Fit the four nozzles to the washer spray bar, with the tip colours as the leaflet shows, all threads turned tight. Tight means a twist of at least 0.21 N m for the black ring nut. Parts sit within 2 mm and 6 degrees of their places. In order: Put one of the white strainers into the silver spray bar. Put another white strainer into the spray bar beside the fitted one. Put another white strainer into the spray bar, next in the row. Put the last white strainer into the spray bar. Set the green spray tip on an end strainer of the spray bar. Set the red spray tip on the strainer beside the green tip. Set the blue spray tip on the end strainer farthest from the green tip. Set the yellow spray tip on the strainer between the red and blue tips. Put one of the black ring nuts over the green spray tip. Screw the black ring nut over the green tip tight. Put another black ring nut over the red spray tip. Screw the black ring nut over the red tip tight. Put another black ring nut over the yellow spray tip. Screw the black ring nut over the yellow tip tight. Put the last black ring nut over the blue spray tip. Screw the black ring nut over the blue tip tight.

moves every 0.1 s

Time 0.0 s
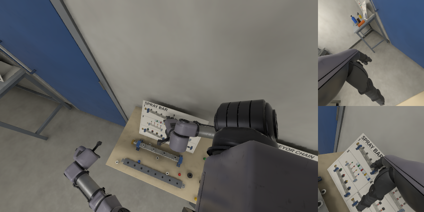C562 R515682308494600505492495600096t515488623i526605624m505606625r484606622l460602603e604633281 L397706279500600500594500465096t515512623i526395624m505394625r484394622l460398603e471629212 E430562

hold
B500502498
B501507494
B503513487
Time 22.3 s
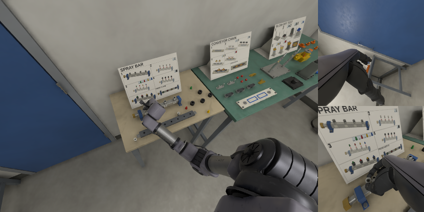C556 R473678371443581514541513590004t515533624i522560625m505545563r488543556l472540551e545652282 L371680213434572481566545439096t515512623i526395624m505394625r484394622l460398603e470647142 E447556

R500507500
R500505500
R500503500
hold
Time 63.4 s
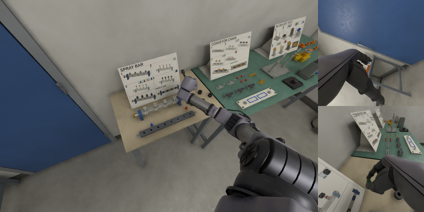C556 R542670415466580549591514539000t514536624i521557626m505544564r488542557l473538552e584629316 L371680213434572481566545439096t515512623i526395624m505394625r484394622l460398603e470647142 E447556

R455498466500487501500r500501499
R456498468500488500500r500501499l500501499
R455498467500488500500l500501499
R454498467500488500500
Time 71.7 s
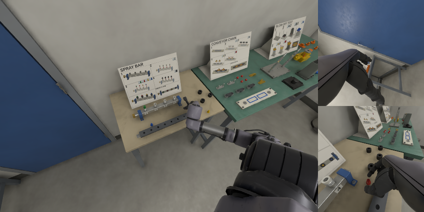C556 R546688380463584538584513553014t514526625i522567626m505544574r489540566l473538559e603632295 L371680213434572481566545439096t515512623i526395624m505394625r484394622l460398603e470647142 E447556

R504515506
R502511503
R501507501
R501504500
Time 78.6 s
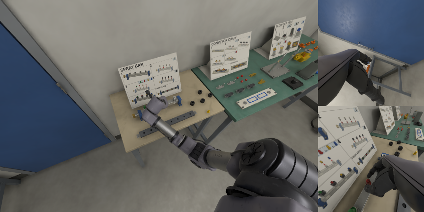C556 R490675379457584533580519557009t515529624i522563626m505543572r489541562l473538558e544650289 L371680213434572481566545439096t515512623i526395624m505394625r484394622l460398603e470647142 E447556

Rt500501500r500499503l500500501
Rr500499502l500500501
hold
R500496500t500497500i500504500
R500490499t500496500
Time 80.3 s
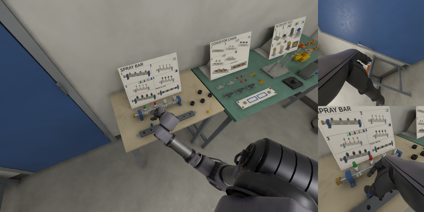C556 R487675353442581508535516592014t515526624i522567626m505544574r489540566l473537559e562654268 L371680213434573481566545439096t515512623i526395624m505394625r484394622l460398603e470647142 E447556

R498516484501486501500
R499514488501489501500
R498511491500493501500
R499508493
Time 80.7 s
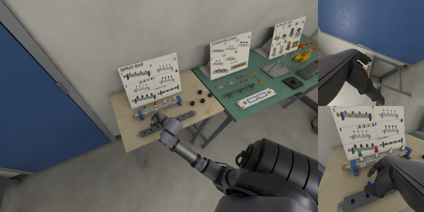C556 R486682346440580498516515598014t515526624i522567626m505544574r489540566l473537559e567654264 L371680213434572481566545439096t515512623i526395624m505394625r484394622l460398603e470647142 E447556

R499505496
R500503498500500500500
hold
hold
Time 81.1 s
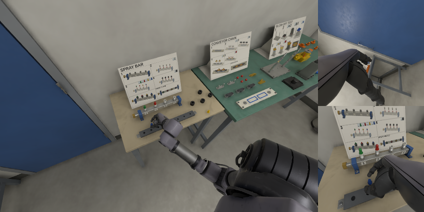C556 R486684345440580498516515598014t515526624i522567626m505544574r489540566l473537559e567654263 L371680213434572481566545439096t515512623i526395624m505394625r484394622l460398603e470647142 E447556

hold
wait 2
R500503502
R499507504
R498513507
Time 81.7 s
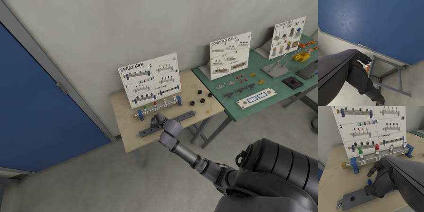C556 R485685345440580498516515598014t515526624i522567626m505544574r489540566l473537559e567654264 L371680213434572481566545439096t515512623i526395624m505394625r484394622l460398603e470647142 E447556

R498517509
R499517508
R499515505
R499511503
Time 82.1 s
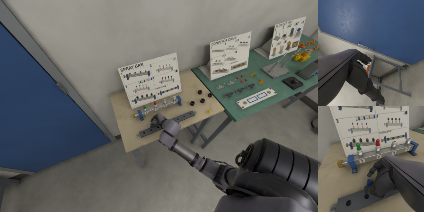C556 R485692349440580498516515598014t515526624i522567626m505544574r489540566l473537559e567654266 L371680213434572481566545439096t515512623i526395624m505394625r484394622l460398603e470647142 E447556

R500507501
hold
hold
hold
Rt500503500i500497500
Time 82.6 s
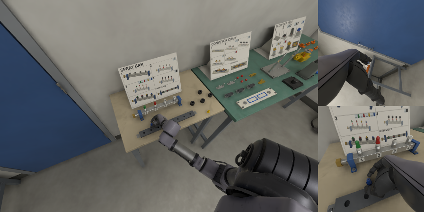C556 R485694349440580498516515598014t515526624i522567626m505544574r489540566l473537559e567654266 L371680213434572481566545439096t515512623i526395624m505394625r484394622l460398603e470647142 E447556

Rt500506500i499494500
Rt500506500i499494500
Rt500505500i499493500
Rt500505500i499493500
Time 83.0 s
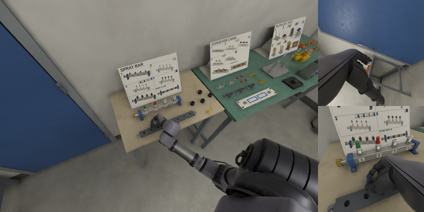C556 R485694349440580498516515598004t515532624i522559626m505544574r489540566l473537559e567654266 L371680213434572481566545439096t515512623i526395624m505394625r484394622l460398603e470647142 E447556

Rt500504500i499493500
Rt500505500i499494500
Rt500504499i499494498
R500501500t501508497i499490495m500500498r500500498l500500498
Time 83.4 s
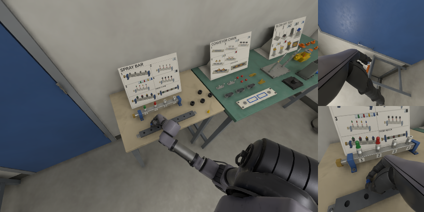C555 R494692345440580498516515598001t514533625i521556627m505544574r489540566l473537559e575652261 L379678210434572482565545439096t515512623i526395624m505394625r484394622l460398603e478645138 E447556

Rt502512496i499487494m500500497r500500497
R500499500m500500497l500500497
R500494500t502513496m500500497r500500497
R500487500m500500497r500500497l500500498
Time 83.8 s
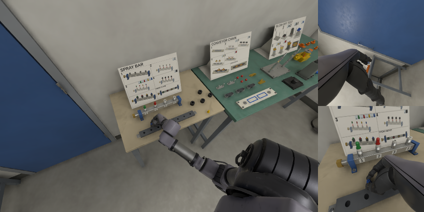C556 R485692349440580498516515598000t514534624i521555626m505544570r489540562l473537556e567654266 L371680213434572481566545439096t515512623i526395624m505394625r484394622l460398603e470647142 E447556

R503476503500503500500m500500497l500500498
R507465506500506500500i499487495m500500497r500500497l500500498
R515461513500509500500
R523465520500510500500m500500497r500501497l500501498
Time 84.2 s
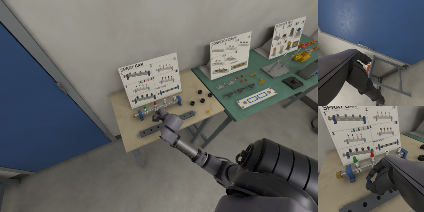C556 R489678353440580504526515596000t514535624i521555626m505544567r489540559l473537554e569653270 L371680213434572482566545439096t515512623i526395624m505394625r484394622l460398603e470647142 E447556

R531475527500511500500
R536485532500512499500t504512496m500500497r500501498l500501498
R538493533500512499500
R538496533500511500500
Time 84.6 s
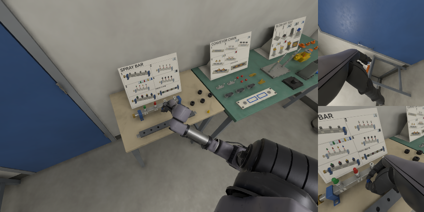C556 R505672367442580514542515590000t514534624i521556626m505544563r488541557l473539552e584646285 L371680213434573482566545439096t515512623i526395624m505394625r484394622l460398603e470647142 E447556

R540498534500511500500m500501499r500501499l500501499
R539498534500511500500
R537498533500512500500
R535497530500511500500
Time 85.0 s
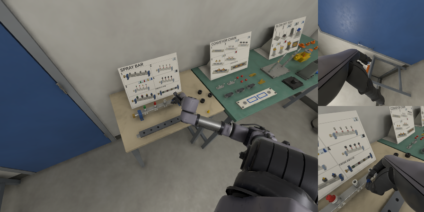C556 R521671381445580523556515581001t515534624i521556626m505545563r488542556l472539551e600631301 L371680213434573482566545439096t515512623i526395624m505394625r484394622l460398603e470647142 E447556

R529498525500509499500
R524498521501507499500
R515499513501505500500
R509500507500503500500
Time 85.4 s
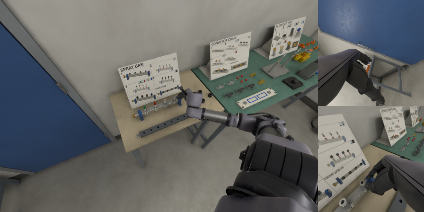C555 R539669385447580529563514576001t515534624i521556626m505545563r488542556l472539551e615618304 L379678210434573482565545439096t515512623i526395624m505394625r484394622l460398603e478645138 E447556

R504500503
R502500502
hold
R500500500
hold
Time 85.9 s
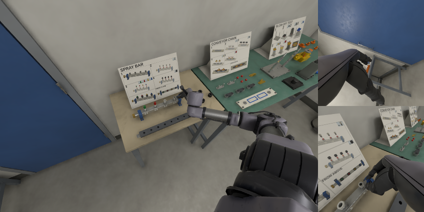C556 R531670390448580529564514576001t515534624i521556626m505545563r488542556l472539551e607618310 L371680213434572481566545439096t515512623i526395624m505394625r484394622l460398603e470647142 E447556

hold
hold
R495500503499500501500
R490500507497500501500
R486501510497500502500
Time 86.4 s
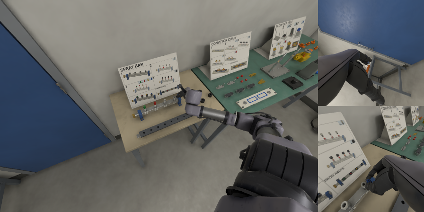C556 R528670392447580527563517575001t515534624i521556626m505545563r488542556l472539551e604621310 L371680213434572481566545439096t515512623i526395624m505394625r484394622l460398603e470647142 E447556

R486502510497500502500
R490503506
R494504503
R498505501
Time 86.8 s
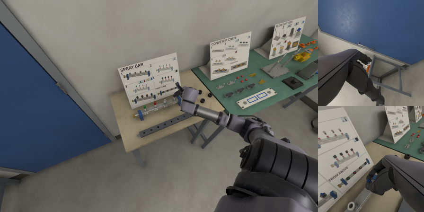C555 R533670390445580525564520575001t515534624i521556626m505545563r488542556l472539551e606625304 L379678210433572482565545439096t515512623i526395624m505394625r484394622l460398603e478645138 E447556

R500505500
R500505500
R500505500
R500504500
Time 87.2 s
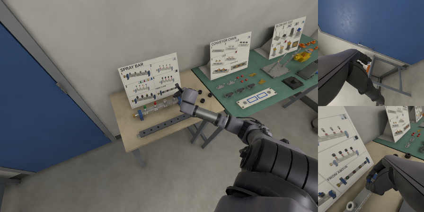C556 R524674394445580525563520575001t515534624i521556626m505545563r488542556l472539551e596629308 L371680213434572481566545439096t515512623i526395624m505394625r484394622l460398603e470647142 E447556

R500503500
hold
hold
R500500500
hold
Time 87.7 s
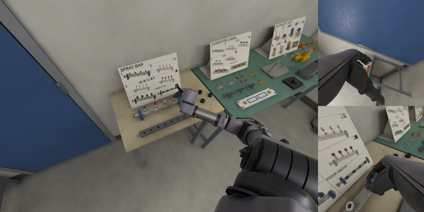C556 R524675394445580525563520575001t515534624i521556626m505545563r488542556l472539551e595630307 L371680213434572481566545439096t515512623i526395624m505394625r484394622l460398603e470647142 E447556

Rt502509498i499490497r500501500l500501500
Rt501503499i500497499r500501500
Rt500499500i500500499r500499500l500499500
Ri500501500r500499500l500499500
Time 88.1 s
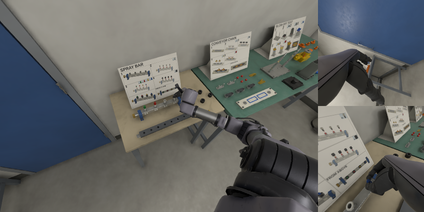C556 R524675394445580525563520575002t514534624i521556626m505545563r488543556l472540551e595630307 L371680213434572481566545439096t515512623i526395624m505394625r484394622l460398603e470647142 E447556

Rt500499500i500501500
Ri500501500
Rt500497500i500502500
Rt501495500i501507499m500499503r500499503l500499502
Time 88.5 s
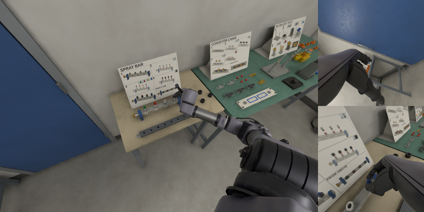C556 R524675394445580525563520575004t514532624i521558626m505545563r488542556l472539551e595630307 L371680213434572481566545439096t515512623i526395624m505394625r484394622l460398603e470647142 E447556

Ri501506500m500499506r500499505l500499505
Rt500498500i500504500m500500507r500498506l500498505
Rt500501500m500500506r500499506l500499505
Rt500502500i500499500m500500506r500500505l500500504
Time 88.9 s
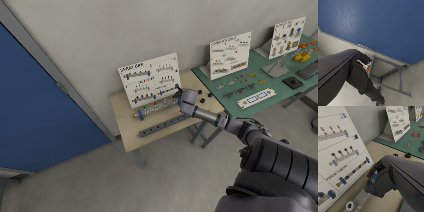C556 R524675394445580525563520575011t515528624i522564626m505544570r489540562l473537557e595630307 L371680213434572481566545439096t515512623i526395624m505394625r484394622l460398603e470647142 E447556

hold
Rr500500502
hold
Rt500499500i500501500
R500496500t500496500i500504500
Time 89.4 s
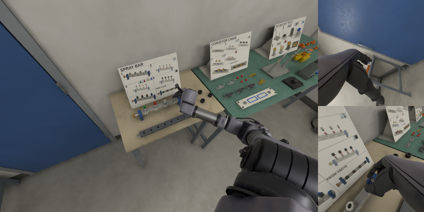C556 R524675394445580525563520575009t515529624i522563626m505544574r489540566l473538559e595630307 L371680213434572481566545439096t515512623i526395624m505394625r484394622l460398603e470647142 E447556

R500490500
R500484500
R500481500
R500484500
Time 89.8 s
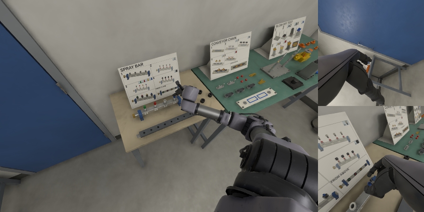C556 R524668394445580525563520575014t515526624i522567626m505544574r489540566l473538559e598625311 L371680213434572482566545439096t515512623i526395624m505394625r484394622l460398603e470647142 E447556

R500489500
hold
R500499500
R500500500
hold
B500500499
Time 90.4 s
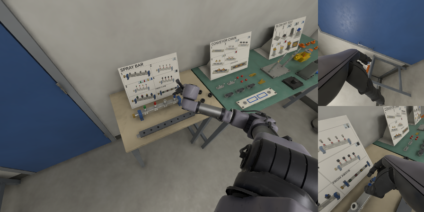C556 R524666394445580525563520575014t515526624i522567626m505544574r489540566l473538559e600622312 L371680213434572481566545439096t515512623i526395624m505394625r484394622l460398603e470647142 E447556

B503505489
B509513472
B515521456
B519525445
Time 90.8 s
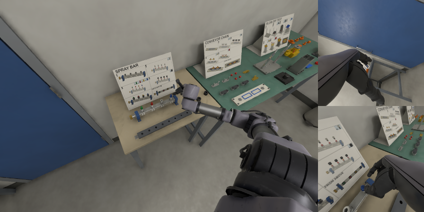C556 R526666394446580526565520574014t515526624i522567626m505544574r489540566l473538559e600622311 L370680216433572483565545438096t515512623i526395624m505394625r484394622l460398603e467647143 E447556

B519526444
B516522453
B510514469
hold
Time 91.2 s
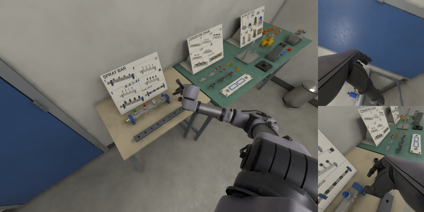C556 R528672386445580526564520574014t515526624i522567626m505544574r489540566l473538559e603628304 L373686207433572482565545439096t515512623i526395624m505394625r484394622l460398603e471654135 E447556

hold
hold
hold
hold
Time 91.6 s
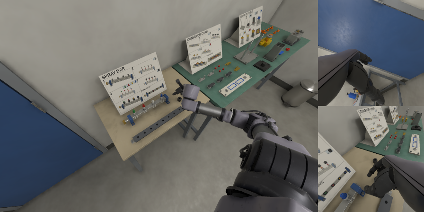C556 R528666387445580525563520575014t515526624i522567626m505544574r489540566l473538559e604622306 L375681206434573481566545439096t515512623i526395624m505394625r484394622l460398603e474648135 E447556

hold
R501494500
R503489500
R512487498499504498500
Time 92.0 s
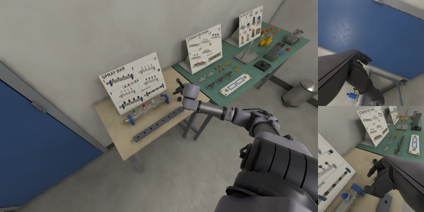C556 R528664387445580525563520575014t515526624i522567626m505544574r489540566l473538559e605619308 L375681206434572481566545439096t515512623i526395624m505394625r484394622l460398603e474648135 E447556

R521490496498508497500
R526501494496511496500
R529513494495514494500
R529520494494516493500
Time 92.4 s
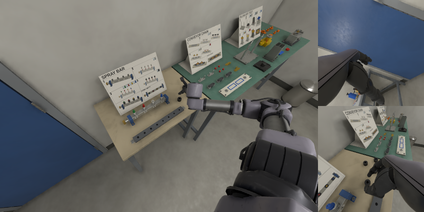C556 R539670384455584530576519563014t515526624i522567626m505544574r489540566l473538559e610614310 L374687206434573482566545439096t515512623i526395624m505394625r484394622l460398603e472654134 E447556

R527522494495516493500
R527523495495516493500
R528524494495517493500
R526522494495516494500
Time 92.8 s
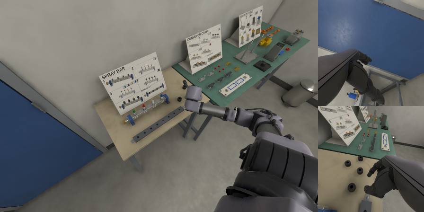C556 R552674383471590532590514541014t515526624i522567626m505544574r489540566l473538559e606620306 L375681206434572481566545439096t515512623i526395624m505394625r484394622l460398603e474648135 E447556

R525521495495515494500
R521518497496512495500
R516514497497510495500
R511509498498507497500
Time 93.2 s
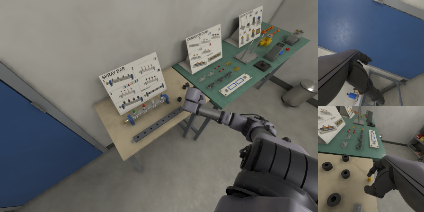C556 R562682381484594530597509523014t515526624i522567626m505544574r489540566l473538559e602626303 L375681206434572481566545439096t515512623i526395624m505394625r484394622l460398603e474648135 E447556

R506506499499504498500
R504502500
hold
R501500500
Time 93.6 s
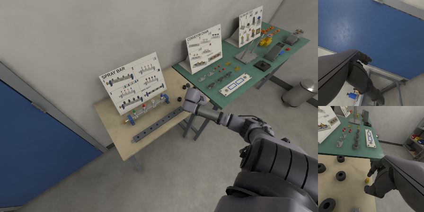C556 R563684381486594530598508520014t515526624i522567626m505544574r489540566l473538559e601628302 L375681206434572481566545439096t515512623i526395624m505394625r484394622l460398603e474648135 E447556

R500500500500501500500
hold
hold
hold
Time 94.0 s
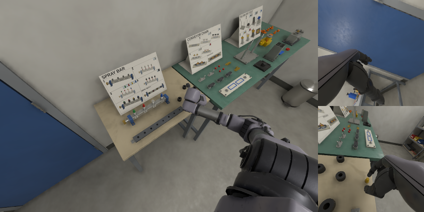C556 R564684381487594530598508519014t515526624i522567626m505544574r489540566l473538559e601628302 L375681206434572481566545439096t515512623i526395624m505394625r484394622l460398603e474648135 E447556

R503503501
R505507502
R509512502
R511516503
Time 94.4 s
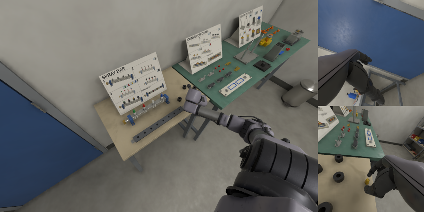C556 R566687382486594530598508519014t515526624i522567626m505544574r489540566l473538559e601628302 L375681206434572481566545439096t515512623i526395624m505394625r484394622l460398603e474648135 E447556

R510518503
R507516502
R503511501
R502507500
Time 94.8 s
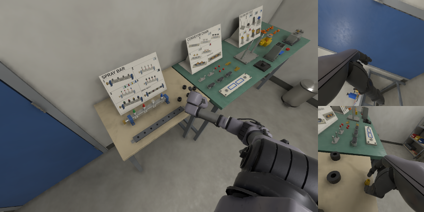C556 R569693383486594530598508519014t515526624i522567626m505544574r489540566l473538559e600630300 L375681206434572481566545439096t515512623i526395624m505394625r484394622l460398603e474648135 E447556

hold
R501501500
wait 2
Rt500502500i500497500
Rt500505500i499494500
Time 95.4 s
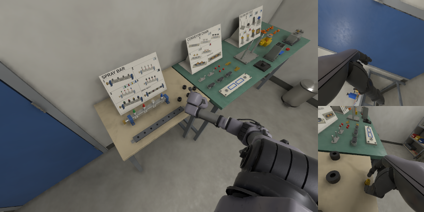C556 R569694383486594530598508519014t515526624i522566626m505544574r489540566l473538559e599631299 L375681206434572481566545439096t515512623i526395624m505394625r484394622l460398603e474648135 E447556

Rt500505500i499494500
Rt500505500i499493499
Rt500504500i499493499
Rt500504500i499494500
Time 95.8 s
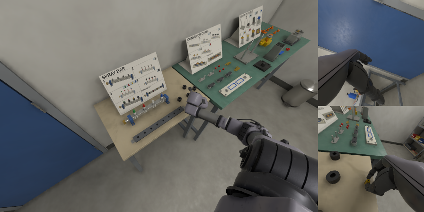C556 R569694383487594530598508519003t515532624i521557625m505544574r489540566l473538559e599631299 L375681206434572481566545439096t515512623i526395624m505394625r484394622l460398603e474648135 E447556

Rt500504500i500496500
Rt500502499i500498499
Rt501506498i500494497m500500498r500500498l500500499
Rt501511496i499490495m500500497r500500497l500500497
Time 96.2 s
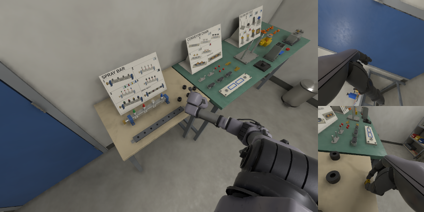C556 R569694383487594530598508519002t515533624i521556625m505544573r489540565l473538559e600631299 L375681206434572481566545439096t515512623i526395624m505394625r484394622l460398603e474648135 E447556

R500499500m500500497
R500494500i499490496m500500497r500500497
R499487500500499500500t502510497m500500497r500500497l500500498
R496475500500498500500t503510497m500500497l500500498
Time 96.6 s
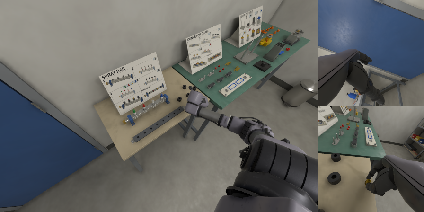C556 R569690383486594530598508520000t514534624i521556625m505544569r489540561l473538556e601629300 L375681206434572481566545439096t515512623i526395624m505394625r484394622l460398603e474648135 E447556

R490465500500496500500m500500497r500500497l500500498
R479462498500494500500m500500497l500501498
R468464496499493500500
R459476494499493500500m500500497r500501498l500501498
